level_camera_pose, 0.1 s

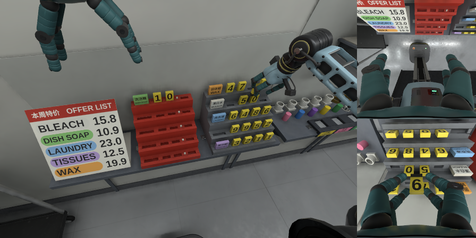R 323 383 494, -7 92 38, -98 1 -20, 35, tips 19 -26 131, 19 26 131, -19 22 132, -19 -21 132. L -141 132 266, 0 100 0, 98 0 20, 112, tips 19 66 131, 19 -66 131, -19 -66 131, -19 66 131. Base. Head -11 49. Camera 1451, 0 75 66, 100 0 0
R581596373493592538402501480035t500500500i500500500m500500500r500500500 L465533316500600500598500520112t500500500i500500500m500500500r500500500 B500500500 E500500

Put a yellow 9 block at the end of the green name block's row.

R563593372493592538402500480036m500487496r500514496 L465533317500600500598500520112 E500499
